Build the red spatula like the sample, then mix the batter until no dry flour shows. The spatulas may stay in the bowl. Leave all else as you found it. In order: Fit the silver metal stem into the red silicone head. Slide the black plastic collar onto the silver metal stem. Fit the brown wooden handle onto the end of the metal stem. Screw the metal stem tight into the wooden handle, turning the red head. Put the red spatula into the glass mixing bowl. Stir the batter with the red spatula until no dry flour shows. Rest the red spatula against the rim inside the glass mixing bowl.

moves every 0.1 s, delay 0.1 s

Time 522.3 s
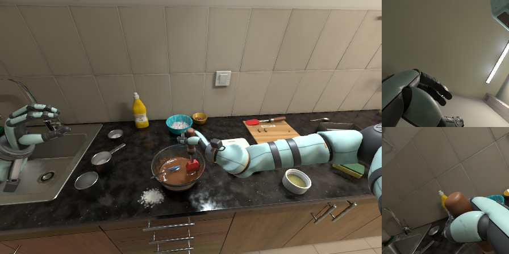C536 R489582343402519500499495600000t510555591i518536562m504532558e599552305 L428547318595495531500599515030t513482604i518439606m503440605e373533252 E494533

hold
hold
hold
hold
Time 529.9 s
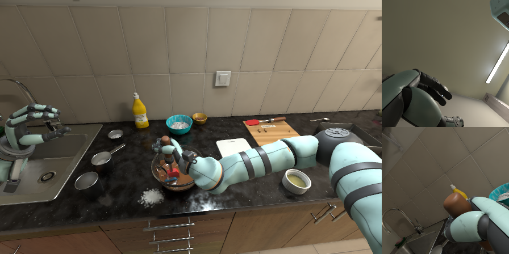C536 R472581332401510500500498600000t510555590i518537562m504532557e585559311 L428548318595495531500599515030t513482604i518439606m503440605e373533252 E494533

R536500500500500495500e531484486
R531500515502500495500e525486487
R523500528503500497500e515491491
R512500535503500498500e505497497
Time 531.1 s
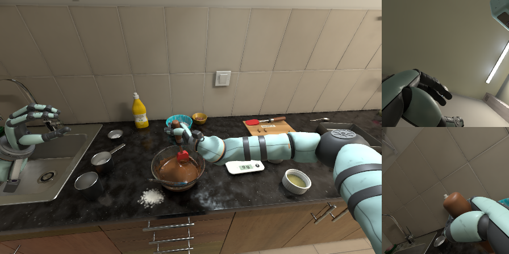C536 R474582356401512499498490600000t510555590i518537562m504531557e584561311 L428548318595495531500599514030t513482604i518439606m503440605e373533252 E494533

R484496466497500502500
R496497461497501501500
R505497460496501500500
R514498463496500498500
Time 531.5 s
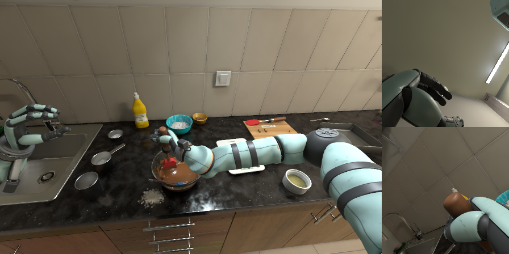C536 R467581344400508500499494600000t510555590i518537562m504532557e580561313 L428548318595495531500599515030t513482604i518439606m503440605e373533252 E494533

R522498468497499497500
R529499476498499496500
R534500485499500496500
R535500500500500496500
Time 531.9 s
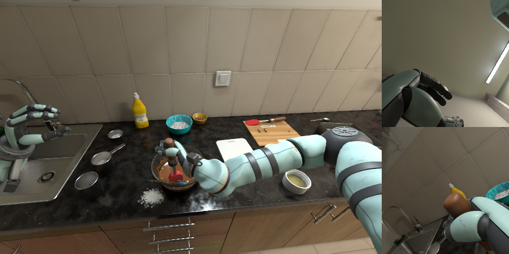C536 R475582330401512499499499600000t510555590i518537562m504532557e588558310 L428548318595495531500599515030t513482604i518439606m503440605e373533252 E494533

R532500514501500495500
R523500525502500496500
R514500531503500498500
R507500526503500498500
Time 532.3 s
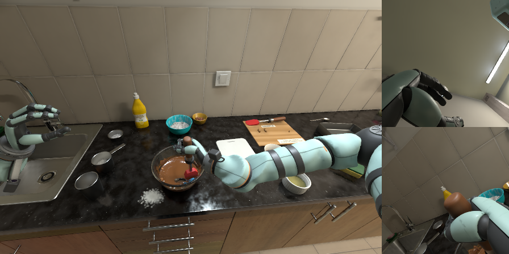C536 R488582335402517500499498600000t510555590i518537562m504532558e598553305 L428547318595495531500599515030t513482604i518439606m503440605e373533252 E494533

R502499516
R501498507501500499500
hold
hold
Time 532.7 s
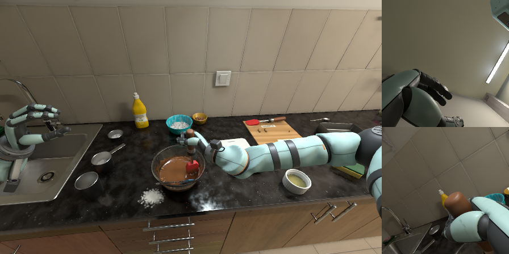C536 R489583343402518500499495600000t510555591i518537562m504532558e599554305 L428548318595495531500599514030t513482604i518439606m503440605e373533252 E494533

hold
hold
hold
hold
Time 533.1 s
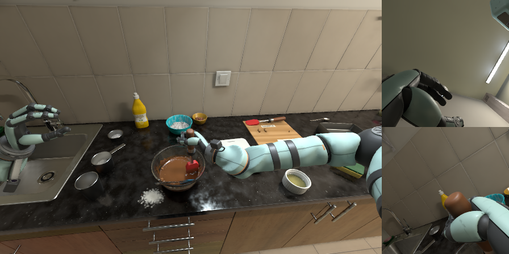C536 R489583343402518500499495600000t510555591i518537562m504532558e599554305 L428548318595495531500599515030t513482604i518439606m503440605e373533252 E494533

hold
hold
hold
hold
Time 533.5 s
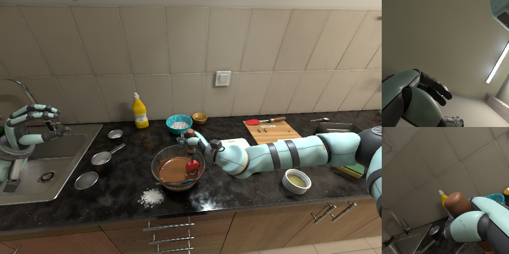C536 R489583343402518500499495600000t510555591i518537562m504532558e599554305 L428548318595495531500599515030t513482604i518439606m503440605e373533252 E494533

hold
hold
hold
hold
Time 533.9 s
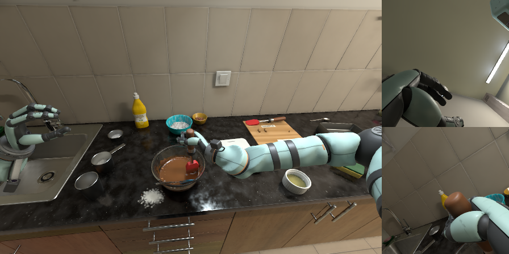C536 R489583343402518500499495600000t510555591i518537562m504532558e599554305 L428548318595495531500599515030t513482604i518439606m503440605e373533252 E494533

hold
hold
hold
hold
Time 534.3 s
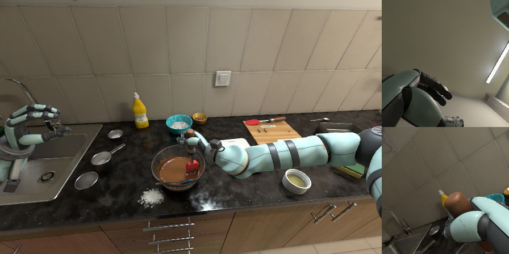C536 R489583343402518500499495600000t510555591i518537562m504532558e599554305 L428548318595495531500599515030t513482604i518439606m503440605e373533252 E494533

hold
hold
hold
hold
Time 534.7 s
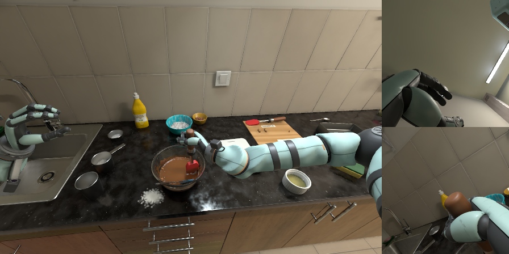C536 R489583343402518500499495600000t510555591i518537562m504532558e599554305 L428548318595495531500599515030t513482604i518439606m503440605e373533252 E494533

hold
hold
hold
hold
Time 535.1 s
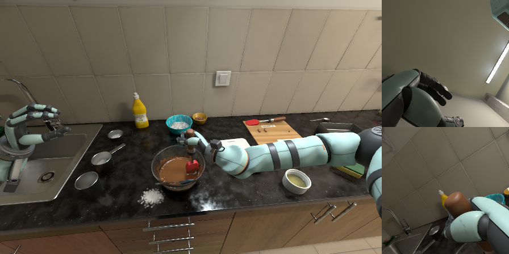C536 R489583343402518500499495600000t510555591i518537562m504532558e599554305 L428548318595495531500599515030t513482604i518439606m503440605e373533252 E494533

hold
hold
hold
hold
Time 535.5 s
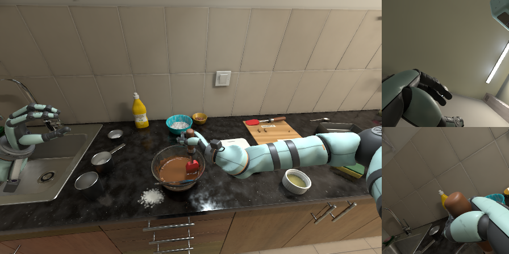C536 R489583343402518500499495600000t510555591i518537562m504532558e599554305 L428548318595495531500599515030t513482604i518439606m503440605e373533252 E494533

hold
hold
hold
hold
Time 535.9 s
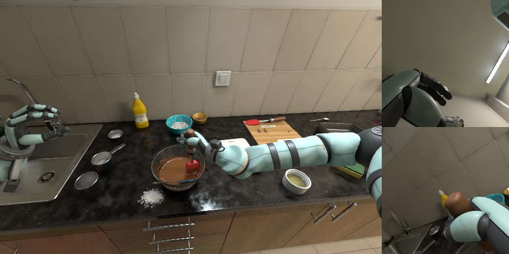C536 R489583343402518500499495600000t510555591i518537562m504532558e599554305 L428548318595495531500599515030t513482604i518439606m503440605e373533252 E494533

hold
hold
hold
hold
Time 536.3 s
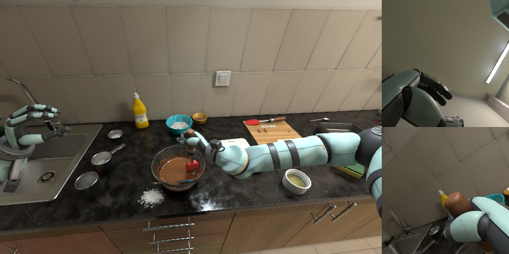C536 R489583343402518500499495600000t510555591i518537562m504532558e599554305 L428548318595495531500599515030t513482604i518439606m503440605e373533252 E494533

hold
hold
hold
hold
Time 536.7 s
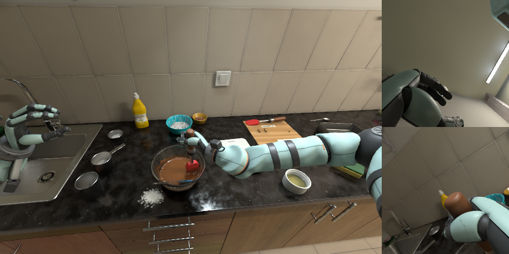C536 R489583343402518500499495600000t510555591i518537562m504532558e599554305 L428548318595495531500599515030t513482604i518439606m503440605e373533252 E494533

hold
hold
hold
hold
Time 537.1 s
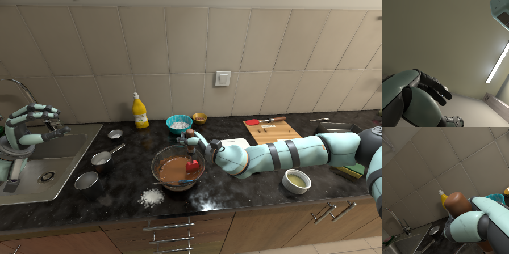C536 R489583343402518500499495600000t510555591i518537562m504532558e599554305 L428548318595495531500599515030t513482604i518439606m503440605e373533252 E494533

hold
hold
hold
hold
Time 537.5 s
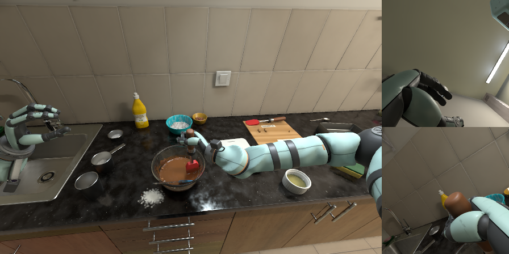C536 R489583343402518500499495600000t510555591i518537562m504532558e599554305 L428548318595495531500599515030t513482604i518439606m503440605e373533252 E494533

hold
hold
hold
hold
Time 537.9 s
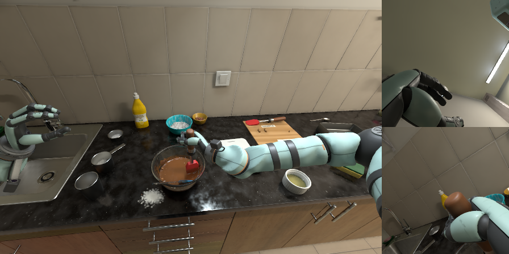C536 R489583343402518500499495600000t510555591i518537562m504532558e599554305 L428548318595495531500599515030t513482604i518439606m503440605e373533252 E494533

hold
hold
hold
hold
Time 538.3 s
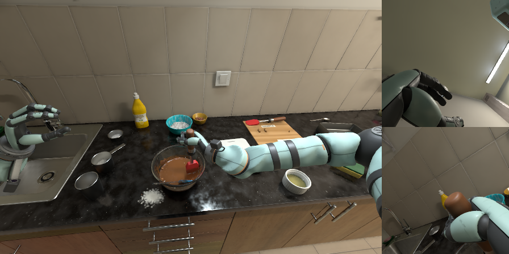C536 R489583343402518500499495600000t510555591i518537562m504532558e599554305 L428548318595495531500599515030t513482604i518439606m503440605e373533252 E494533

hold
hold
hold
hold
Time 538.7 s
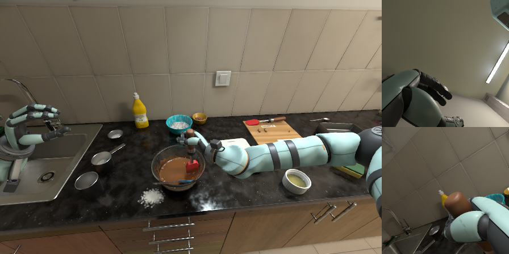C536 R489583343402518500499495600000t510555591i518537562m504532558e599554305 L428548318595495531500599515030t513482604i518439606m503440605e373533252 E494533

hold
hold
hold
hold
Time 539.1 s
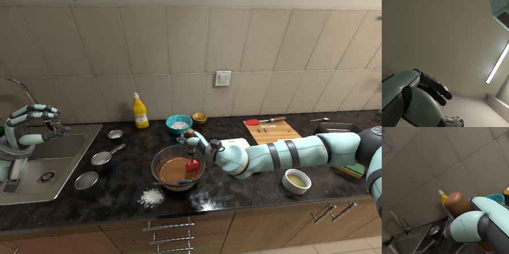C536 R489583343402518500499495600000t510555591i518537562m504532558e599554305 L428548318595495531500599515030t513482604i518439606m503440605e373533252 E494533

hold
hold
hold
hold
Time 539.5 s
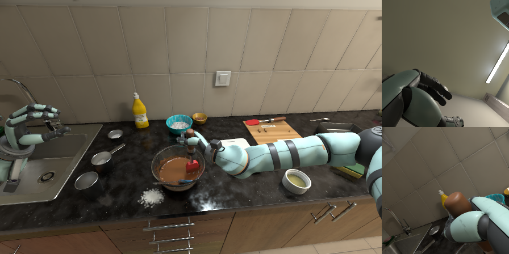C536 R489583343402518500499495600000t510555591i518537562m504532558e599554305 L428548318595495531500599515030t513482604i518439606m503440605e373533252 E494533

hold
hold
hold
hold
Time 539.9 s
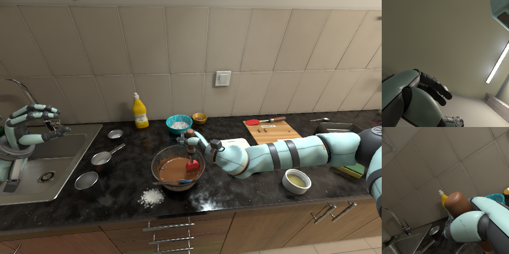C536 R489583343402518500499495600000t510555591i518537562m504532558e599554305 L428548318595495531500599515030t513482604i518439606m503440605e373533252 E494533

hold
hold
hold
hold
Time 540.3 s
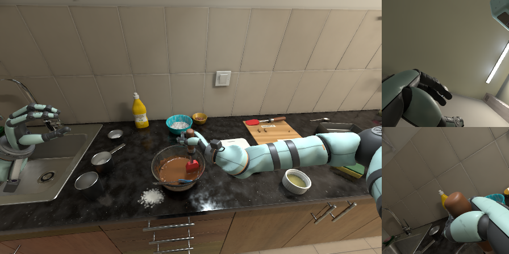C536 R489583343402518500499495600000t510555591i518537562m504532558e599554305 L428548318595495531500599515030t513482604i518439606m503440605e373533252 E494533

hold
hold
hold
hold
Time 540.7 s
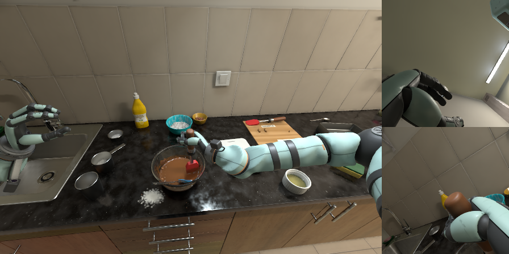C536 R489583343402518500499495600000t510555591i518537562m504532558e599554305 L428548318595495531500599515030t513482604i518439606m503440605e373533252 E494533

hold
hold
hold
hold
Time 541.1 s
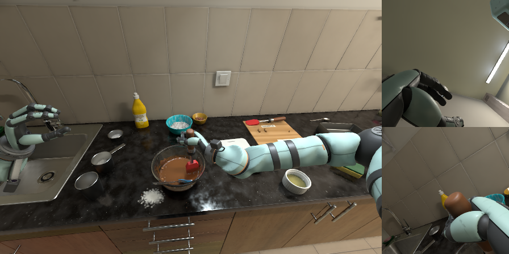C536 R489583343402518500499495600000t510555591i518537562m504532558e599554305 L428548318595495531500599515030t513482604i518439606m503440605e373533252 E494533

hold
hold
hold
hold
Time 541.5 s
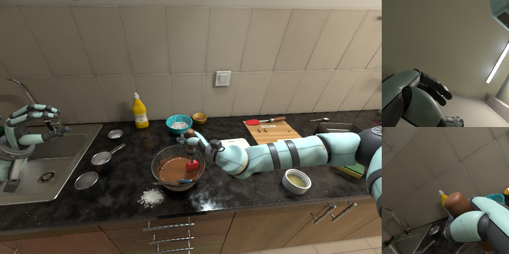C536 R489583343402518500499495600000t510555591i518537562m504532558e599554305 L428548318595495531500599515030t513482604i518439606m503440605e373533252 E494533

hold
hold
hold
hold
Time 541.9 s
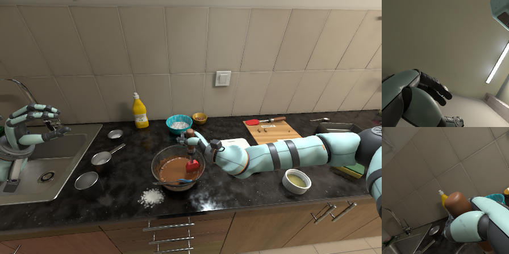C536 R489583343402518500499495600000t510555591i518537562m504532558e599554305 L428548318595495531500599515030t513482604i518439606m503440605e373533252 E494533

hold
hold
R502498505501500500500
R501497511
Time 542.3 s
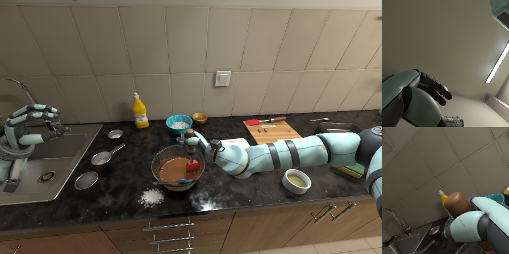C536 R489583343402518500499495600000t510555591i518537562m504532558e599554305 L428548318595495531500599515030t513482604i518439606m503440605e373533252 E494533

R496495520502500500500
R490493527504500501500
R482495527504500502500
R475496523504500502500
